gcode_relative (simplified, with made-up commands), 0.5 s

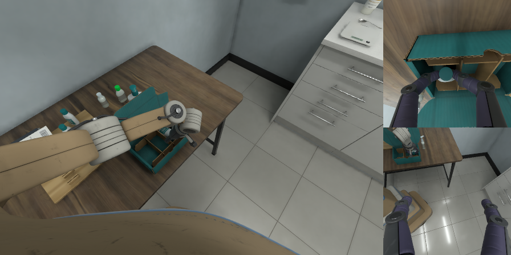R 271 -391 413, 52 44 -73, 69 -72 6, 126, tips 0 -74 146, 0 74 147. L 448 173 61, 23 40 -89, -87 50 0, 18, tips 0 16 145, 0 -18 146. Base. Head 12 57. Camera 82 11 731, 53 11 -84, 20 -98 0

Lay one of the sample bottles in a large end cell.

T2 G91 G1 X0.0 Y0.0 Z0.0 A0.0 B0.0 C0.0 S23.6
T2 M100 (thumb) 0.0 10.8 3.3
T2 M100 (index) 0.0 -15.1 4.2
